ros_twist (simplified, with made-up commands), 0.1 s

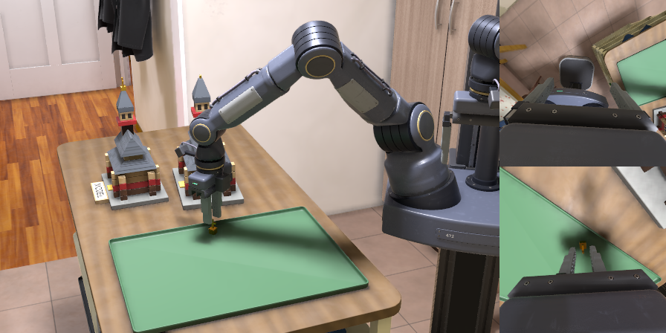R 221 -623 53, 0 0 -100, -95 32 0, 27. L 373 -58 319, 0 0 -100, 0 -100 0, 110. Base. Camera 1584 -170 838, -88 -23 -42, -25 97 -1

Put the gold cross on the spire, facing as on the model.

right_twist: {linear: {x: 0.003, y: -0.002, z: -0.079}, angular: {x: 0.00, y: 0.00, z: 0.00}}
right_gripper: {position: 0.027}
left_twist: {linear: {x: 0.000, y: 0.000, z: 0.000}, angular: {x: 0.00, y: 0.00, z: 0.00}}
left_gripper: {position: 0.110}
cmd_vel: {linear: {x: 0.000, y: 0.000}, angular: {z: 0.00}}
